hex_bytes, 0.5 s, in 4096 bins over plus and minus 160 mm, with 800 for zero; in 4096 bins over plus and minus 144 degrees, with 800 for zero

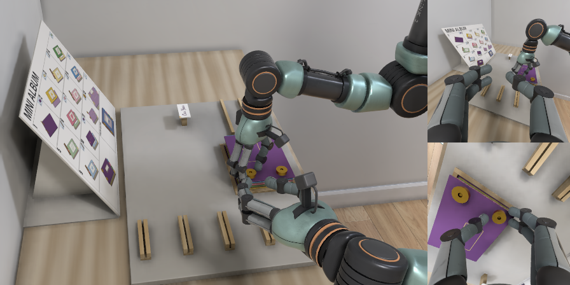R 102 695 857, 0 100 0, -68 0 -73, 34, tips 0 -26 145, 12 25 147, -12 25 146. L 88 509 587, -45 20 87, 89 0 46, 23, tips 0 21 145, 12 -20 146, -12 -19 146. Base. Camera 1554, 2 59 81, 100 -3 0

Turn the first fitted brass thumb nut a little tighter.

7FF80080A800800800EA38008548008007958018007A0804800800800800800800D0C800800800800800800800800800800800800
